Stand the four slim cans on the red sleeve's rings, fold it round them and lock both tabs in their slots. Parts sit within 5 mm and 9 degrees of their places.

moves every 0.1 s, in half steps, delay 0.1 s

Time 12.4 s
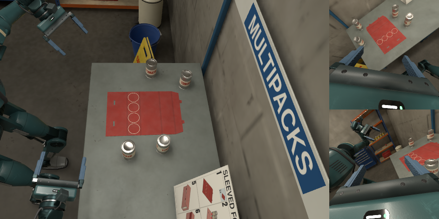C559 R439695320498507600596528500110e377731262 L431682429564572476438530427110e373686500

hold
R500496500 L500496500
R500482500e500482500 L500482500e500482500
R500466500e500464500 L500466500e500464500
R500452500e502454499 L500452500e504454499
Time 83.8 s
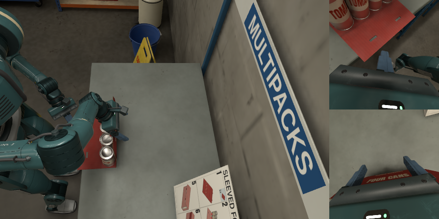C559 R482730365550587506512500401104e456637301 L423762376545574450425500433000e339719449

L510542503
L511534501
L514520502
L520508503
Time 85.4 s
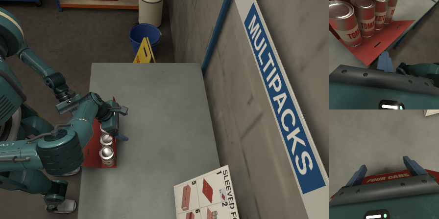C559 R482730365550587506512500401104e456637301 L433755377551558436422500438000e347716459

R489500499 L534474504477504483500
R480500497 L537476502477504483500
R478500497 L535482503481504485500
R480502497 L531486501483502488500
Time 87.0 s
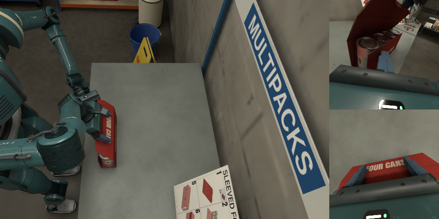C559 R466731363550586506512500401104e456637303 L451746379556517419418500443000e387698479

R486520498e501510512
R489522499
R492522499 L503500500500500500500
R496520498
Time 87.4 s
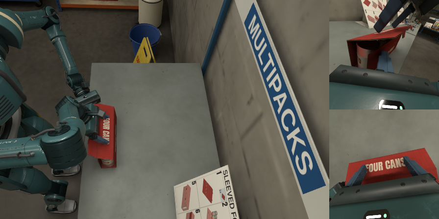C559 R463734363550586506512500401104e456639305 L451746379556517419418500443000e386698479

R499518498
R499516498
R500514500
R502514499
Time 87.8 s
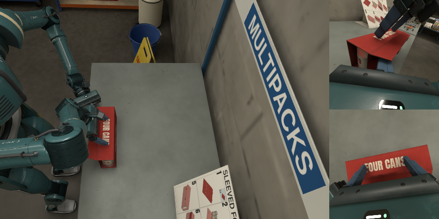C559 R462738363550586506512500401104e457642306 L451746379556517419418500443000e387698479

R502518499
hold
hold
R502518499501502504500
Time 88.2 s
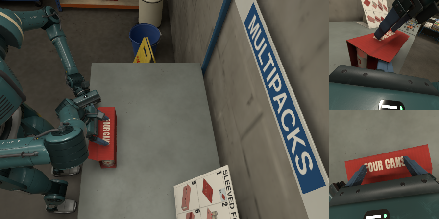C559 R462738363551586506512499401104e457642307 L451746379556517419418500443000e387698479

hold
hold
L503502500
hold
hold
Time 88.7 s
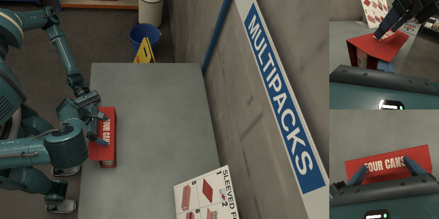C559 R462738363551586506512499401104e457642307 L451746379556517419418500443000e387698479

hold
L476504511
L449506519500502500500
L433498514502502503500
L437486501507502502500
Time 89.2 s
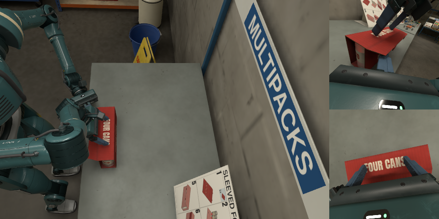C559 R462738363551586506512499401104e457642307 L446747381555518419417500444000e384697481

L457472487513504497500
L484464479520506490500
L498462468517508487500
L501470472511508489500
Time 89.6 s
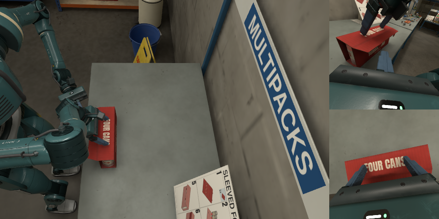C559 R462738363551586506512499401104e457642307 L437743380554523419416505445000e374696483

L504482489509506493500e416552456
L507486499509502495500e434540460
L509486498509502495500e460530468
L511488494509502493500e478526474
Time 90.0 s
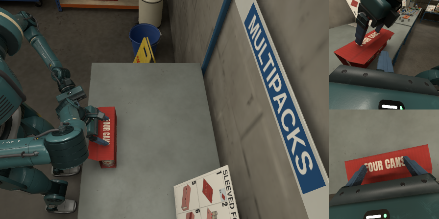C559 R462738363551586506512499401104e457642307 L437737376552528419415516450000e359705475

L508488491508502494500e483524475
L518490494506502495500e496522478
L536498497e518520484
L537510502
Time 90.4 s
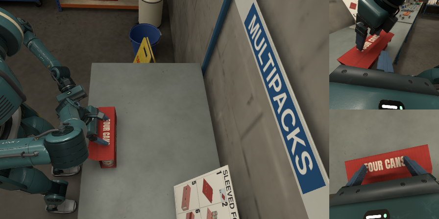C559 R462738363551586506512499401104e457642307 L439734374552530420415523453000e356711469

L517524502
L504532502
L506532501
L513530500
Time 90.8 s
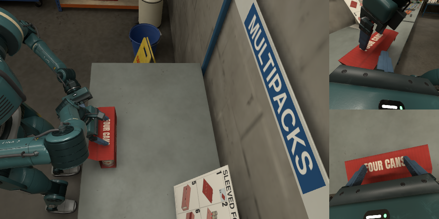C559 R462738363551586506512499401104e457642307 L443738375552530420415523453000e360712469

L521530501
R499508498 L522524503
R496492498
R511484501e496482495
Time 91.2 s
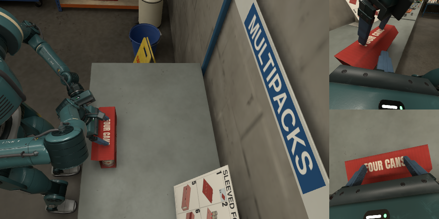C559 R462738363551586506512499401104e457642306 L445744375551530420414523454000e363712469

R544488504e497486492
R551504504500502500500
R532518503
R508520501 L504508502
